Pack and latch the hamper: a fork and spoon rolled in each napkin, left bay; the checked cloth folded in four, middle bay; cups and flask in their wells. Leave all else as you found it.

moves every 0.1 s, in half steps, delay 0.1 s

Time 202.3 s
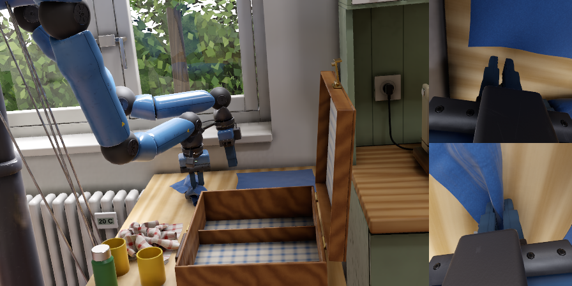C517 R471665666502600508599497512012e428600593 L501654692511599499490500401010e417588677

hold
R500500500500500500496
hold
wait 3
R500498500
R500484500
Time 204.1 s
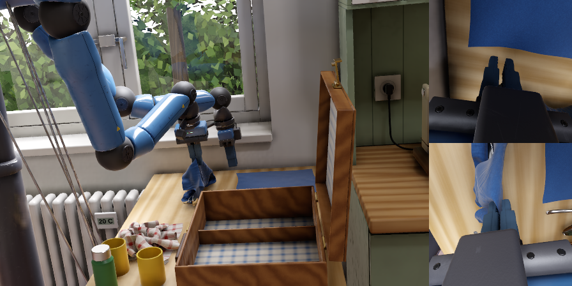C517 R474638658508599514599494488006e426602587 L501654692511599499490500401010e417588677

R517476460502528500500
R519478458502530500500
R520482456502530500500
R522482456502530500500
R522482454502530500500
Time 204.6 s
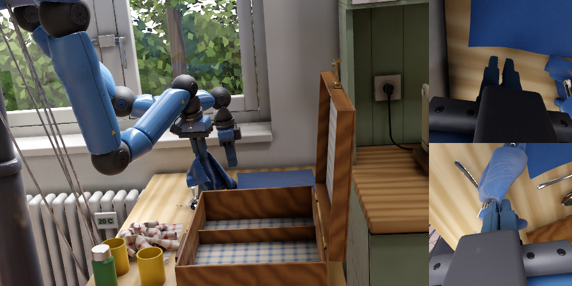C517 R479632647512598515592495461006e424603582 L501654692511599499490500401010e417588677

R524486452502528500500
R524488452502528500500
R524488452504530500500
R526490450504530500500
R526492450502528502500
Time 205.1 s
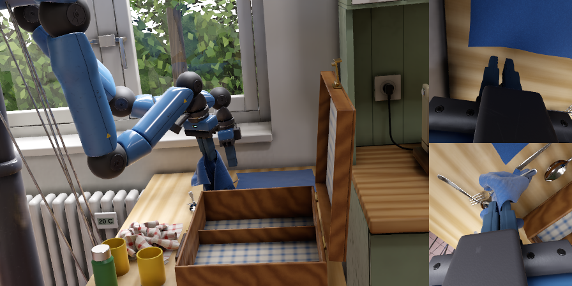C517 R485628634516598514577497436006e422604577 L501654692511599499490500401010e417588677

R524494452502528502500
R524496452502530502500
R524498450502530504500
R524500450502528504500
R524502450502528502500
